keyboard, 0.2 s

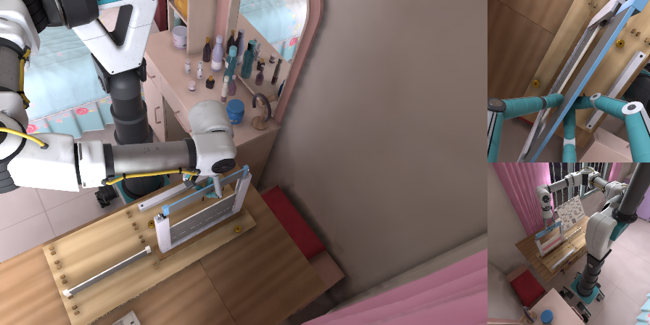R 22 811 434, 3 100 2, -56 0 83, 5, tips 0 -13 199, 5 4 198, -6 4 198. Base. Camera 1109, 13 83 54, 99 -15 0

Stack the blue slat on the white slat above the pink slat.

> d1 f4 x5
